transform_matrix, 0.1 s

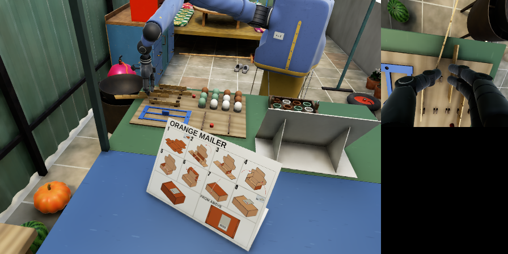R 879 -578 886, -8 -4 -100, -90 -42 9, 14, tips 0 -19 176, 15 18 178, -15 18 178. Base. Camera 1940 285 1604, -71 -39 -59, -50 87 3
matrix: 0.419 -0.904 -0.084 0.879 -0.908 -0.417 -0.036 -0.578 -0.003 0.091 -0.996 0.886; gripper: 0.014; thumb: 0.000 -0.019 0.176; index: 0.015 0.018 0.178; middle: -0.015 0.018 0.178
base: 0.000 0.000 0.000

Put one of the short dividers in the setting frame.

matrix: 0.419 -0.905 -0.077 0.882 -0.908 -0.418 -0.032 -0.582 -0.003 0.083 -0.997 0.883; index: 0.015 0.017 0.178; middle: -0.015 0.017 0.178
base: 0.000 0.000 -0.001
